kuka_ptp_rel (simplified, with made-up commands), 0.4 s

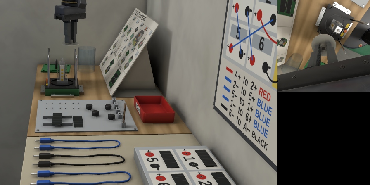R joints -9 28 95 1 57 56, 468 68 981, 1 1 -100, -74 -68 -1, 17. Torso joints 520. Base. Camera 425 -1413 1283, 19 93 -31, 98 -18 7

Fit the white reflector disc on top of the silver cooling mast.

PTP_REL {A1 5.01, A2 -0.11, A3 7.29, A4 0.07, A5 -7.16, A6 -5.07}
GRIP(0.0)
